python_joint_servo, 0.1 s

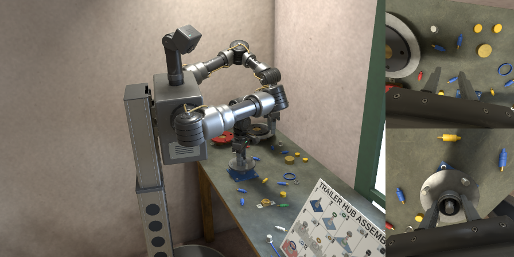R joints 94 -20 -112 103 -67 -2 66, 325 91 73, 0 0 -100, -56 -83 0, 48. L joints 105 30 -119 104 -66 8 -14, 519 239 142, 0 0 -100, 6 -100 0, 39. Torso joints 746. Base. Camera -2 -1384 971, 6 90 -43, 99 -11 -9
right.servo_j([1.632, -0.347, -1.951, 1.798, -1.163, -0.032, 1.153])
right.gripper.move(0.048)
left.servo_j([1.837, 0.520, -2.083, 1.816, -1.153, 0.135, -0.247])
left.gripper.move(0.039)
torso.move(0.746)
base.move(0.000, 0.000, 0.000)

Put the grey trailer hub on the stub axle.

right.servo_j([1.617, -0.348, -1.965, 1.785, -1.156, -0.040, 1.141])
right.gripper.move(0.040)
left.servo_j([1.837, 0.520, -2.084, 1.811, -1.153, 0.137, -0.251])
